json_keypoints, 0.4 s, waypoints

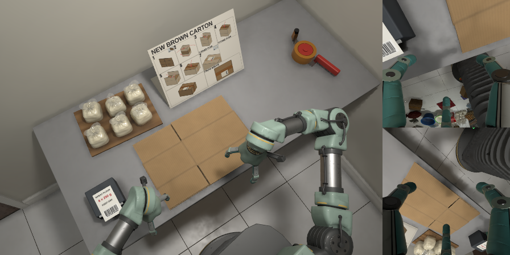R 391 -236 219, 1 1 -100, -3 100 1, 127, tips 0 -72 147, 62 36 147, -62 36 147. L 487 132 135, 1 -1 -100, 1 -100 1, 127, tips 0 72 147, 62 -36 147, -62 -36 147. Base. Camera 273 124 1252, 31 -26 -92, -65 -76 0
{"right": {"points": [389.5, -236.7, 338.5, 392.5, -309.3, 218.0, 388.5, -162.3, 219.0], "thumb": [0.0, -71.5, 147.0], "index": [61.8, 35.9, 147.1], "middle": [-61.8, 35.9, 147.1]}, "left": {"points": [486.0, 132.4, 254.6, 487.6, 58.0, 135.1, 485.9, 205.3, 134.2], "thumb": [0.0, 71.7, 146.9], "index": [62.1, -35.7, 146.9], "middle": [-62.1, -35.7, 146.9]}, "base": [0.0, 0.0, 0.000]}

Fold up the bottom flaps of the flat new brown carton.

{"right": {"points": [404.5, -292.0, 316.8, 442.4, -339.6, 197.2, 396.0, -228.8, 198.7], "thumb": [0.0, -61.1, 146.7], "index": [47.3, 27.3, 146.9], "middle": [-47.2, 27.3, 146.9]}, "left": {"points": [493.9, 130.7, 252.4, 513.9, 62.7, 138.5, 500.1, 181.2, 128.3], "thumb": [0.0, 61.9, 147.0], "index": [47.4, -27.0, 146.9], "middle": [-47.4, -27.0, 146.9]}}
